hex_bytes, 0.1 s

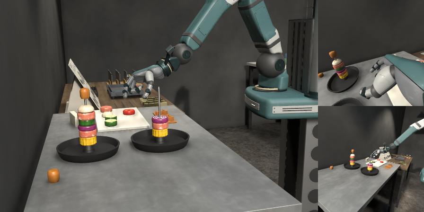R -85 212 1160, -27 66 -71, -93 0 36, 36, tips 16 12 125, 15 82 125, 6 43 74. Base. Camera 1200, -1 21 98, 100 3 0

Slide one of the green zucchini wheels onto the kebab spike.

74A8E57F97A480D8419D3800800800800800800800800800800800800
